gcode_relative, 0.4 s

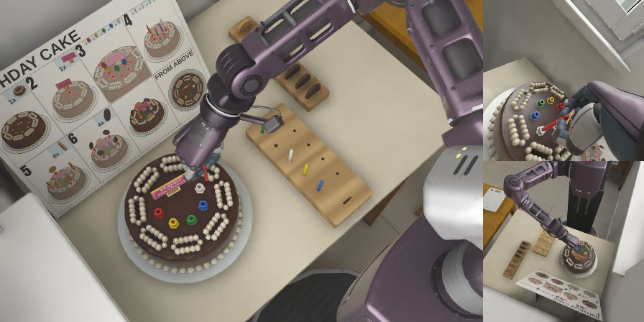R 423 24 184, 0 5 -100, 3 100 5, 0, tips 15 30 89, 16 46 91, 5 37 55, -9 35 48, -18 35 44. Base. Camera 140 213 991, 28 -28 -92, -72 -70 -1

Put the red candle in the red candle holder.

G91 G1 X20.0 Y70.2 Z10.1 A0.0 B0.1 C-3.8 S0.0
